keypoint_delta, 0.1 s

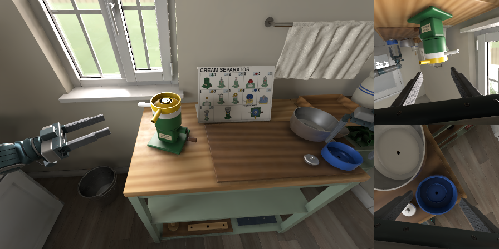R 664 488 407, -1 100 -1, 80 0 -60, 128. L -295 358 400, 83 0 56, -56 0 83, 76. Base. Camera 579, 0 67 75, 100 0 0

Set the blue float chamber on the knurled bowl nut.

R500503500500501500501500500 L500500500500500500500500500 B500500500
